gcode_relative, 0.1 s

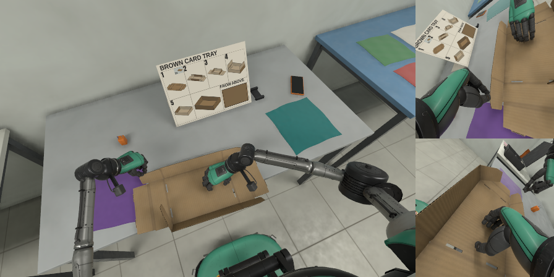R 426 16 818, 0 1 -100, 7 100 1, 47, tips 16 16 124, 21 78 126, 4 77 125, -12 78 122, -28 80 109. L 557 280 894, -1 0 -100, -49 87 0, 0, tips 15 -40 125, 17 -52 126, 6 -43 74, -9 -40 66, -21 -39 60. Base. Camera 201 111 1601, 49 -15 -86, -34 -94 -4

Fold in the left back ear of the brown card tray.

T1 G91 G1 X0.0 Y0.0 Z0.0 A0.0 B0.0 C0.0 S45.3
T2 G91 G1 X5.7 Y-3.6 Z-4.6 A0.0 B0.0 C-1.5 S0.0
T2 M100 (thumb) 1.0 -7.5 -2.7
T2 M100 (index) 1.4 6.0 -2.2
T2 M100 (middle) 0.1 -0.3 -2.8
T2 M100 (ring) 0.1 0.2 -2.3
T2 M100 (little) -0.5 0.3 -2.4
